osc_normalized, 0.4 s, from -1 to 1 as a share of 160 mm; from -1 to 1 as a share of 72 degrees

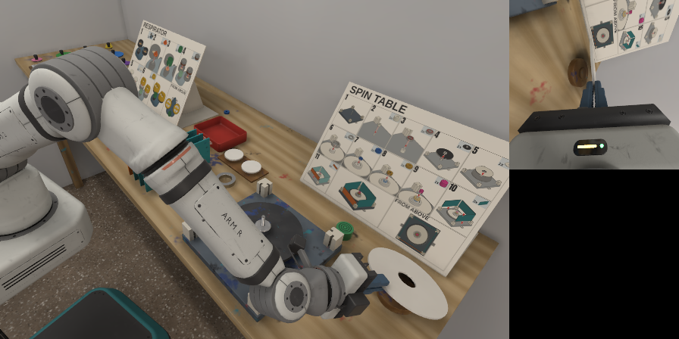R 355 -726 933, 78 -50 -38, 32 -21 92, 3. Base. Camera -61 -725 1443, 66 44 -61, 58 -81 4

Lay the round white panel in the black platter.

[-0.117, 0.417, 0.231, -0.032, -0.055, 0.055, 1.00, 0.000, 0.000, 0.000]
